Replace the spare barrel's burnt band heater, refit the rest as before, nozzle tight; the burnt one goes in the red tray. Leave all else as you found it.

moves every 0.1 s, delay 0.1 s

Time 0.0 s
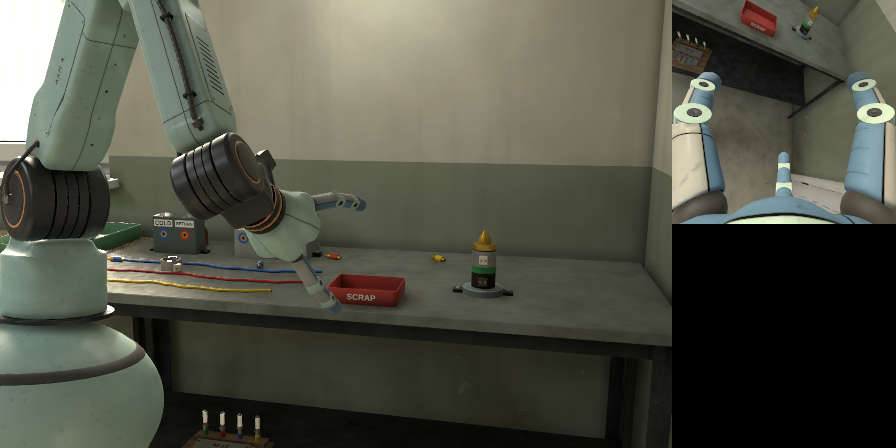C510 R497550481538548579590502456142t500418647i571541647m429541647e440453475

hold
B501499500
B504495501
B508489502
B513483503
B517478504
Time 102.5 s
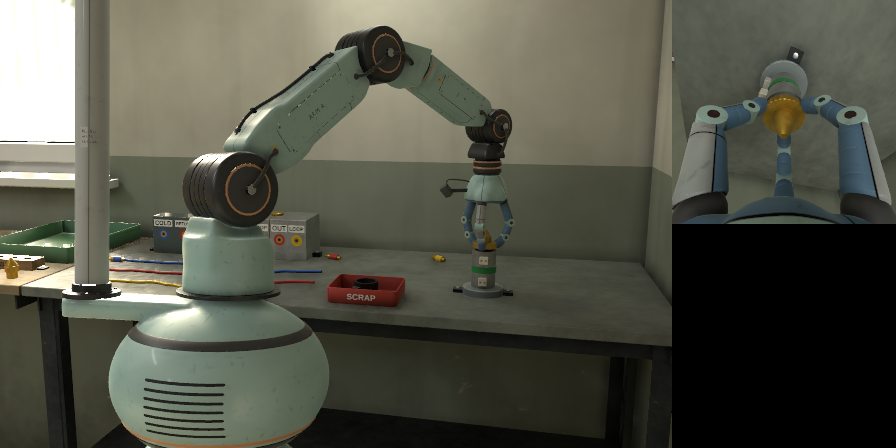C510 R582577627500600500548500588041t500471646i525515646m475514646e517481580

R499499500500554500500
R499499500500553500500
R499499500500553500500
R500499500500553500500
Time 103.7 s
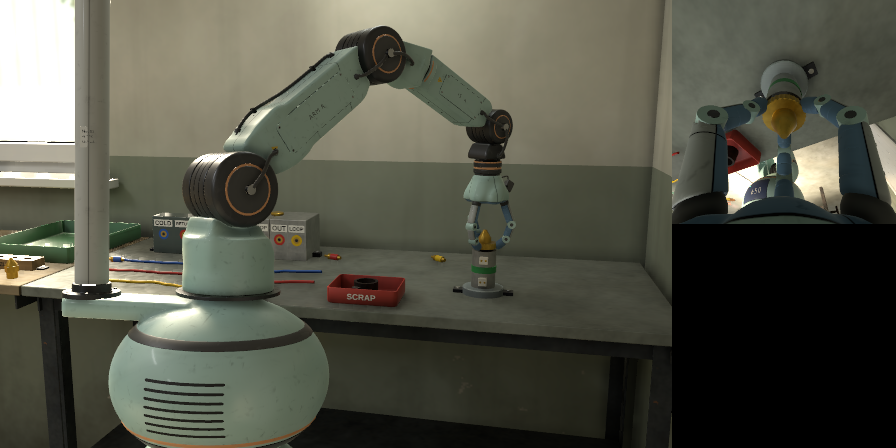C510 R582577627500600500510500400041t500472646i525514646m476514646e517482580

R500499500500554500500
R500499500500551500500
R499499500500532500500
hold
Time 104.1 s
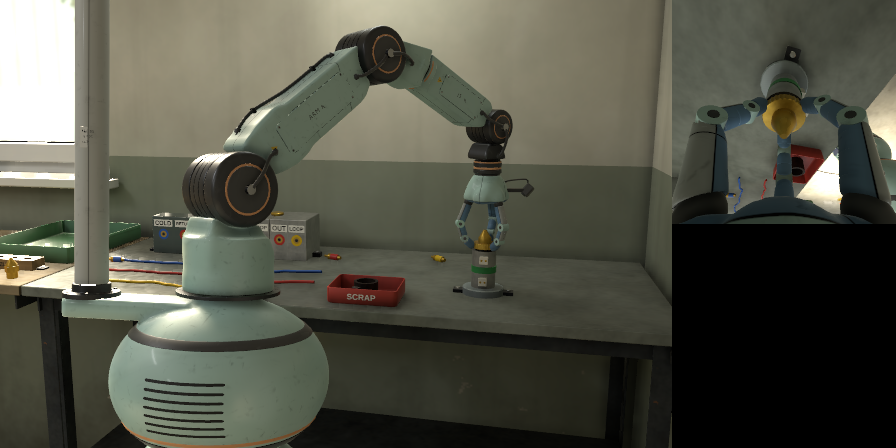C510 R582577627500600500444500417041t500471646i525514646m476514646e517482580

hold
R500499500500500500500
Rt500519492i475485487m523485487
R500500500500499500500t500507498i491495497m508495497
R500500500500498500500t500499500i501500500m499500500
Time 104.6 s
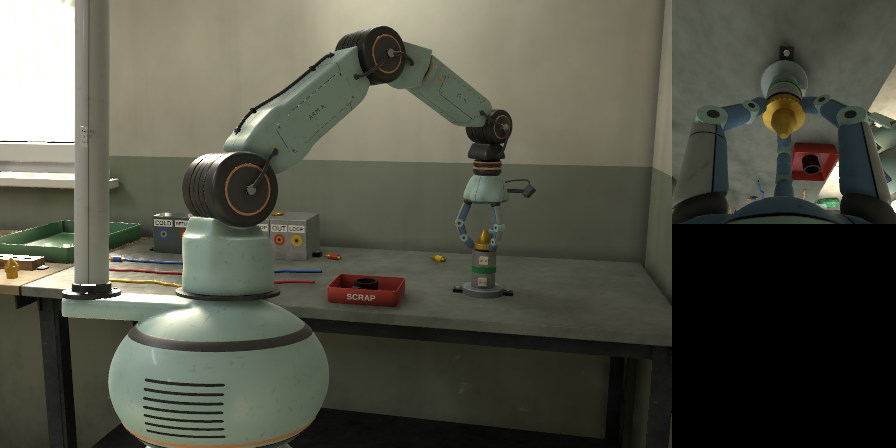C510 R582577627500600500437500422042t500471646i525514646m475514646e517482580

R500500500500496500500t500497500i503501500m498502500
R500499500500492500500t500496500i504502500m497503500
R500499500500474500500
R500500500500456500500i503501500m497502500
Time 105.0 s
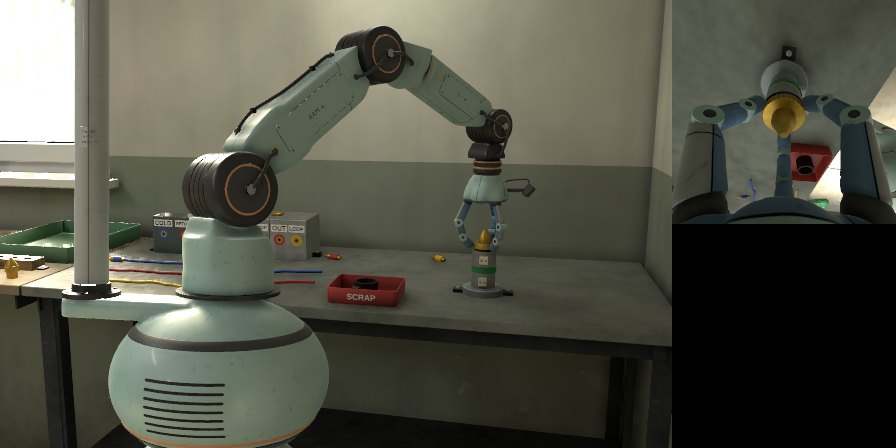C510 R582577627500600500447500415049t500467646i528516646m472516646e517482580

R500501500500449500500t500498500i502501500m497501500
R500500500500447500500
R500500500501446500500t500498500i501501500
R500500500501446500500
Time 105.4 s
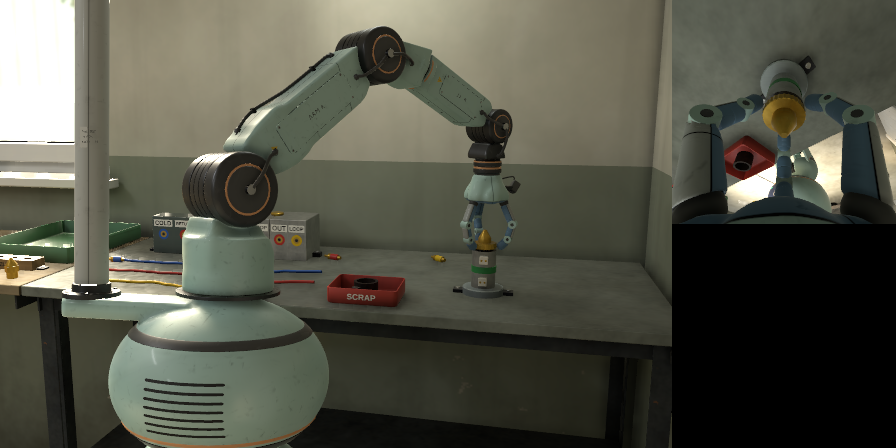C510 R582577627500600500521500402055t500465646i531517646m469518646e517482580

R500500500500447500500m499500501
R500500500500446499500
R500500500500446499500
R500500500500447500500
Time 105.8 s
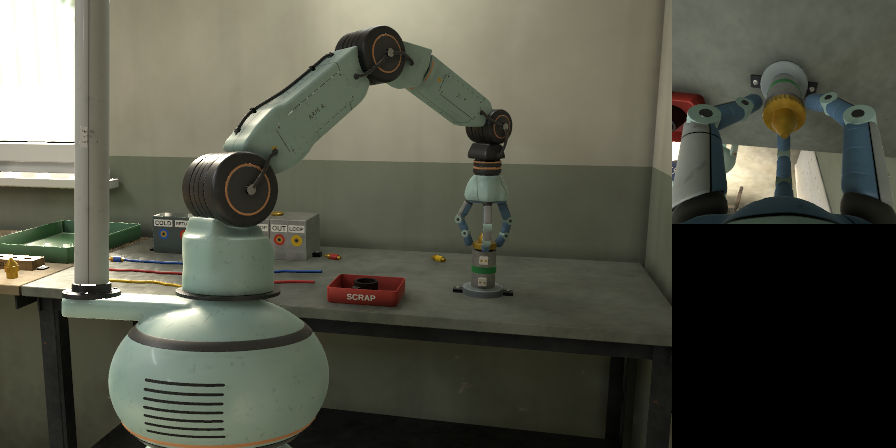C510 R582577627500600500586500448056t500464646i531518646m468518647e517481580

R500500500500446500500
R500500500500446500500
R500500500500447500500
R500500500500447500500
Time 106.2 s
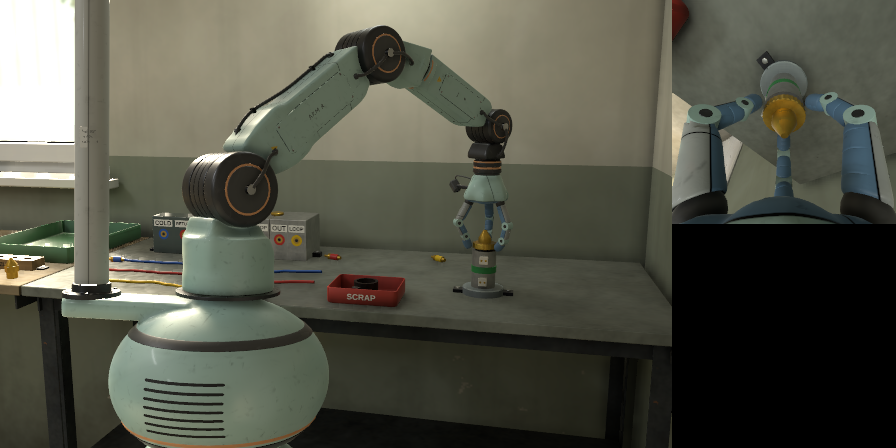C510 R582577627500600500596500527057t500464646i531518646m468518647e517481580

R500500500500446500500
R500500500500446500500
R500500500500447500500
R500500500500447499500
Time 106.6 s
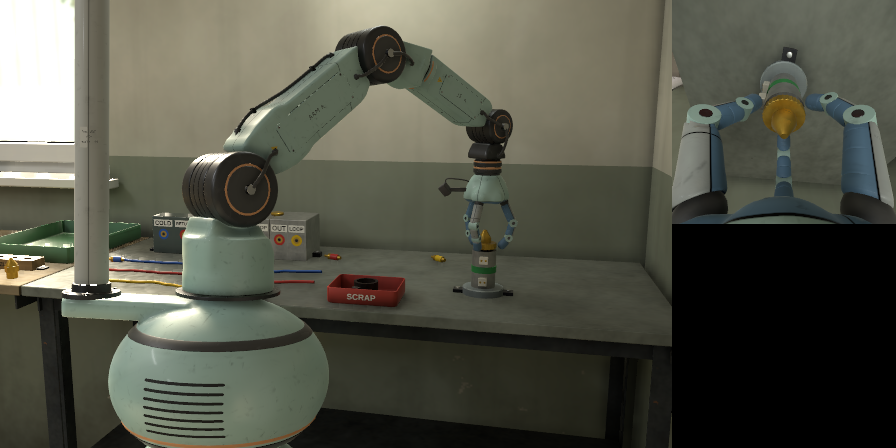C510 R582577627500600500537500593057t500464646i531518646m468518647e517482580

R500500500500447499500
R500500500500447500500
R500500500500446500500
R500500500500447500500
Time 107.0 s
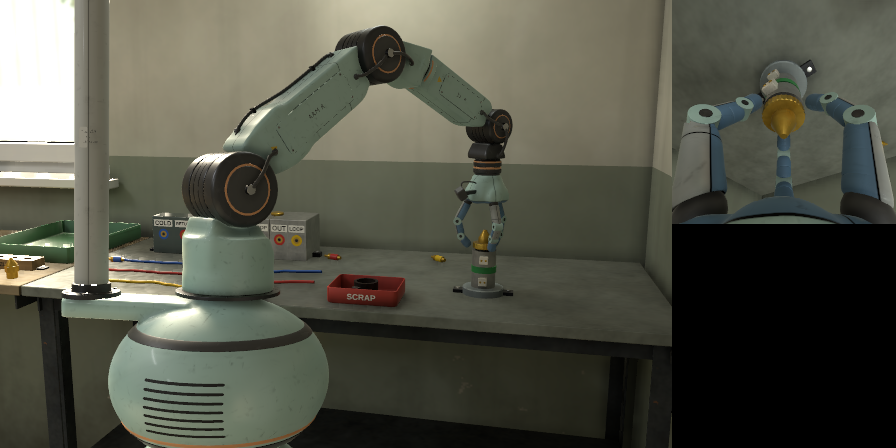C510 R582577627500600500468500595057t500464646i531518646m468518647e517482580

R500500500500446500500
R500500500500446499500
R500500500500446499500
R500500500500447500500
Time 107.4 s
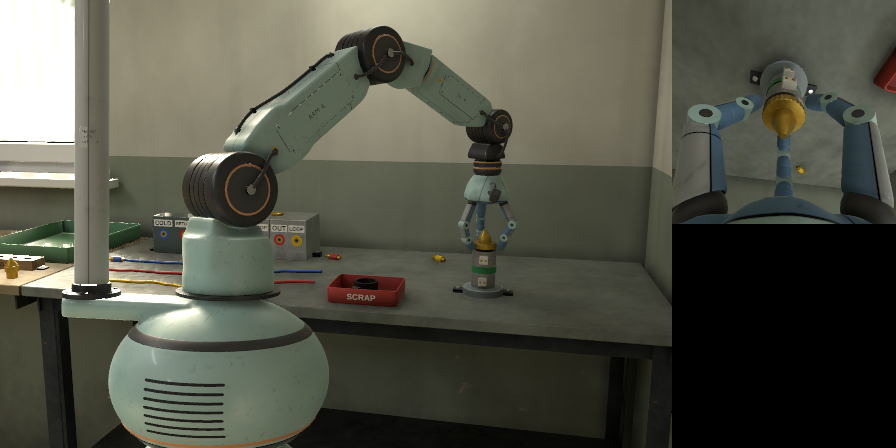C510 R582577627500600500405500532057t500464646i531518646m468518647e517481580

R500500500500447500500
R500500500500450500500
R500500500500469500500
hold
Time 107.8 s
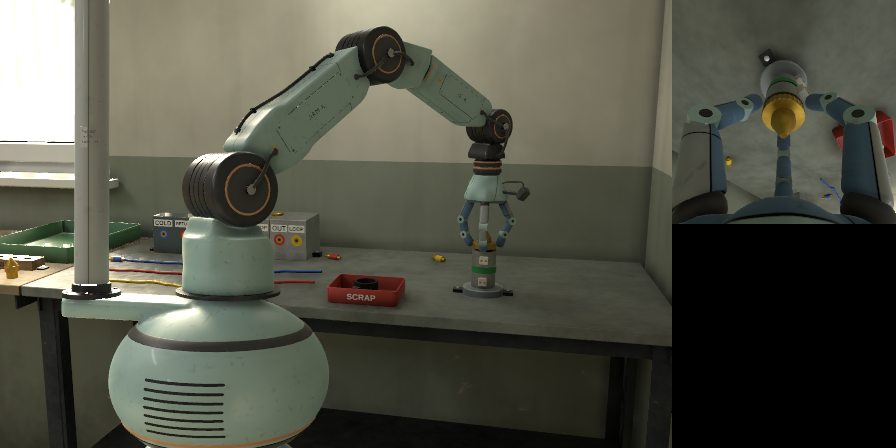C510 R582577627500600500406500466057t500464646i531518646m468518647e517482580

hold
hold
R500500500500501500500t500511501i490494501m511494500
R500499501500502500500
R500500501500504500500t500508500i493496500m507496499
